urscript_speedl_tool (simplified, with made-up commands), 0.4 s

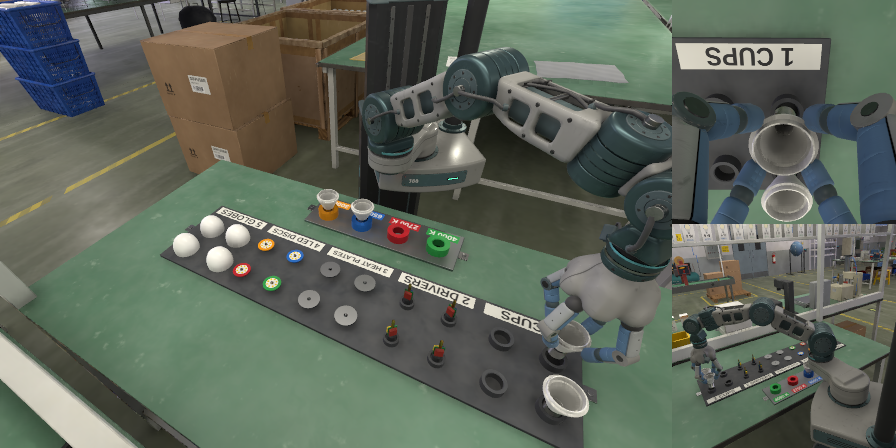R 358 483 279, 0 100 0, 29 0 -96, 51, tips 0 -35 157, 34 0 157, 0 35 157, -36 0 157. Base. Camera 575, -2 66 75, 100 3 0

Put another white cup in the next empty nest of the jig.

speedl(in_tool([-0.054, -0.171, -0.060, 0.00, 0.00, 0.00]), a=5)
rq_move(198)
set_thumb([0.000, 0.000, 0.000])
set_index([0.000, 0.000, 0.000])
set_middle([0.000, 0.000, 0.000])
set_ring([0.000, 0.000, 0.000])
set_base([0.000, 0.000, 0.000])
